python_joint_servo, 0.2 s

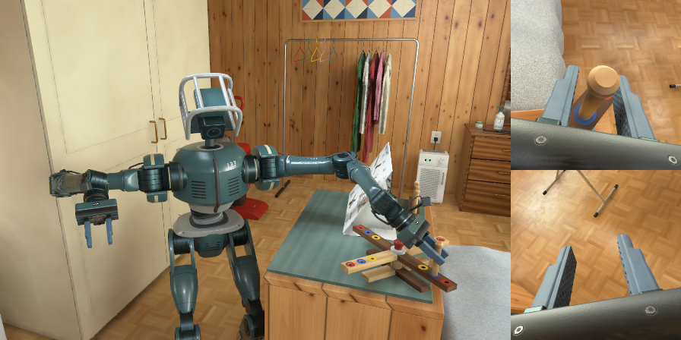R joints 103 104 -83 136 -105 58 33, 415 -379 1024, 81 7 -58, 8 -100 0, 41. L joints 106 48 -113 62 -125 55 68, 694 515 981, 64 51 -58, 62 -78 0, 34. Torso joints 293. Base. Camera 1465 -226 1544, -91 26 -31, 27 96 -1
right.servo_j([1.798, 1.815, -1.447, 2.373, -1.840, 1.012, 0.580])
right.gripper.move(0.041)
left.servo_j([1.847, 0.846, -1.968, 1.089, -2.187, 0.959, 1.187])
left.gripper.move(0.034)
torso.move(0.293)
base.move(0.000, 0.000, 0.000)

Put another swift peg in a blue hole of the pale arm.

left.servo_j([1.877, 0.882, -1.969, 1.185, -2.213, 1.009, 1.225])
left.gripper.move(0.029)
